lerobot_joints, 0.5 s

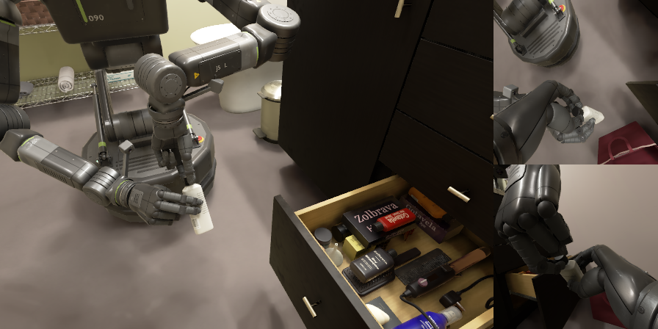R joints 54 20 -63 75 -139 -18 -140, 609 74 443, 23 89 -40, 83 3 55, 19, tips 15 32 124, 24 65 125, 6 66 126, -10 43 56, -22 42 51. L joints 98 24 -84 94 74 -90 -107, 578 77 496, 55 4 -84, 84 6 55, 13, tips 15 -32 124, 24 -59 125, 6 -62 125, -9 -40 62, -21 -40 56. Torso joints 16. Camera 1069 29 920, -73 27 -63, 36 93 -1
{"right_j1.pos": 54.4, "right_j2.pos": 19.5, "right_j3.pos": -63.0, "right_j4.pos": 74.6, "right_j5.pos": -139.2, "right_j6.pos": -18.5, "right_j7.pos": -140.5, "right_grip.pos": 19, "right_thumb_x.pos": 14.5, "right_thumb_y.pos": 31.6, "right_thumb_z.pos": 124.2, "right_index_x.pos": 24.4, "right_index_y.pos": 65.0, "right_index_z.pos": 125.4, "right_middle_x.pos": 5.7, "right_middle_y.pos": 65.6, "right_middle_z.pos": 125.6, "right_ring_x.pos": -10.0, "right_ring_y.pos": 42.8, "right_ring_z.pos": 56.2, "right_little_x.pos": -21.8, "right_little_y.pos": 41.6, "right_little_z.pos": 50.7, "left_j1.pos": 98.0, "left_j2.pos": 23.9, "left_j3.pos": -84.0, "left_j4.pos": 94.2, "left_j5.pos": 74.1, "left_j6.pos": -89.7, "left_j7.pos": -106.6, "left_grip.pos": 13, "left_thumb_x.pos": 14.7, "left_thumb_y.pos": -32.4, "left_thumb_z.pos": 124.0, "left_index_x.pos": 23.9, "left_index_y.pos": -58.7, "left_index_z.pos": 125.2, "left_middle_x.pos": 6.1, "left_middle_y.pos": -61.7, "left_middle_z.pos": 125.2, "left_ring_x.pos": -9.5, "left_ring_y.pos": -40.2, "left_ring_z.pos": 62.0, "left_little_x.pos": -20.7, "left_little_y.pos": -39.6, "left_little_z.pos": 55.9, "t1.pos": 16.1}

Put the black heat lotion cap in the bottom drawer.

{"right_j1.pos": 54.4, "right_j2.pos": 19.4, "right_j3.pos": -63.1, "right_j4.pos": 74.4, "right_j5.pos": -139.2, "right_j6.pos": -18.6, "right_j7.pos": -140.4, "right_grip.pos": 4, "right_thumb_x.pos": 18.1, "right_thumb_y.pos": 61.4, "right_thumb_z.pos": 111.3, "right_index_x.pos": 21.6, "right_index_y.pos": 47.8, "right_index_z.pos": 119.5, "right_middle_x.pos": 5.5, "right_middle_y.pos": 51.5, "right_middle_z.pos": 119.4, "right_ring_x.pos": -10.1, "right_ring_y.pos": 42.7, "right_ring_z.pos": 56.0, "right_little_x.pos": -21.4, "right_little_y.pos": 41.6, "right_little_z.pos": 50.6, "left_j1.pos": 83.4, "left_j2.pos": 37.9, "left_j3.pos": -70.1, "left_j4.pos": 106.1, "left_j5.pos": 67.0, "left_j6.pos": -63.3, "left_j7.pos": -68.8, "left_grip.pos": 0, "left_thumb_x.pos": 16.6, "left_thumb_y.pos": -46.4, "left_thumb_z.pos": 120.0, "left_index_x.pos": 22.5, "left_index_y.pos": -52.5, "left_index_z.pos": 123.1, "left_middle_x.pos": 5.6, "left_middle_y.pos": -54.7, "left_middle_z.pos": 122.6, "left_ring_x.pos": -9.9, "left_ring_y.pos": -40.7, "left_ring_z.pos": 57.8, "left_little_x.pos": -21.0, "left_little_y.pos": -40.6, "left_little_z.pos": 52.1, "t1.pos": 16.6}
